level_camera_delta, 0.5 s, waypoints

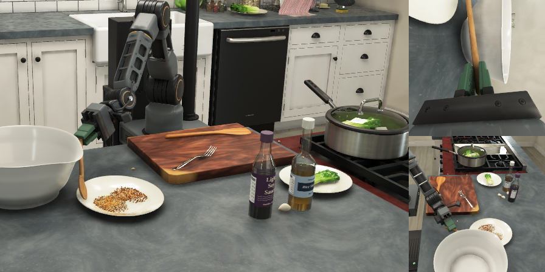R -309 613 1681, -46 37 -81, -26 -92 -28, 11. Camera 1638, 2 33 94, 100 -5 0

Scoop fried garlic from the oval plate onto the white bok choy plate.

R558513523500500500489
